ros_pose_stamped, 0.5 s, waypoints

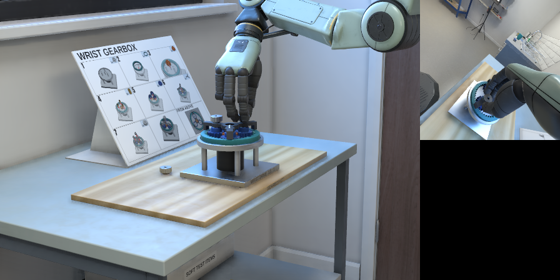R 465 91 145, -1 2 -100, -22 98 2, 19, tips 19 36 149, 32 74 151, 9 75 151, -13 49 80. Camera -422 1288 451, 62 -75 -24, -78 -63 -2
pose: {position: {x: 0.4646, y: 0.0910, z: 0.1454}, orientation: {x: 0.110, y: -0.994, z: -0.011, w: 0.003}}
gripper: {position: 0.0193}
thumb: {thumb_x: 0.0194, thumb_y: 0.0359, thumb_z: 0.1488}
index: {index_x: 0.0316, index_y: 0.0740, index_z: 0.1509}
middle: {middle_x: 0.0085, middle_y: 0.0747, middle_z: 0.1505}
ring: {ring_x: -0.0133, ring_y: 0.0486, ring_z: 0.0798}

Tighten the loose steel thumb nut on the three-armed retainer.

pose: {position: {x: 0.4635, y: 0.0913, z: 0.1445}, orientation: {x: -0.267, y: -0.964, z: -0.010, w: -0.001}}
gripper: {position: 0.0013}
thumb: {thumb_x: 0.0212, thumb_y: 0.0567, thumb_z: 0.1420}
index: {index_x: 0.0294, index_y: 0.0620, index_z: 0.1468}
middle: {middle_x: 0.0077, middle_y: 0.0651, middle_z: 0.1461}
ring: {ring_x: -0.0133, ring_y: 0.0487, ring_z: 0.0738}
